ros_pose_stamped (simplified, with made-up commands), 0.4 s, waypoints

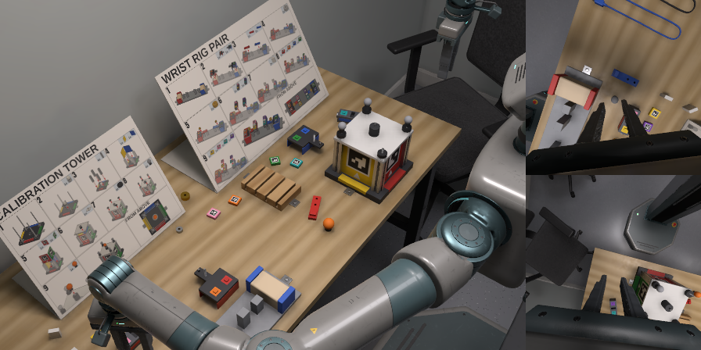R 382 -338 258, 0 0 -100, -11 99 0, 32. L 522 695 80, -1 0 -100, 84 54 -1, 39. Base. Camera -118 1027 1275, 45 -54 -71, -78 -62 -3
right_pose: {position: {x: 0.3817, y: -0.3385, z: 0.2575}, orientation: {x: -0.057, y: 0.998, z: 0.001, w: 0.002}}
right_gripper: {position: 0.0319}
left_pose: {position: {x: 0.5220, y: 0.6955, z: 0.0796}, orientation: {x: -0.480, y: -0.877, z: 0.003, w: 0.002}}
left_gripper: {position: 0.0385}
base: {forward: 0.0000, left: 0.0000, turn_left: 0.000}

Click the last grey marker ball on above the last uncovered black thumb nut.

right_pose: {position: {x: 0.3816, y: -0.3395, z: 0.2573}, orientation: {x: -0.053, y: 0.999, z: 0.001, w: 0.001}}
left_pose: {position: {x: 0.5229, y: 0.6954, z: 0.0674}, orientation: {x: -0.480, y: -0.877, z: 0.000, w: 0.001}}
base: {forward: 0.0000, left: 0.0002, turn_left: 0.001}
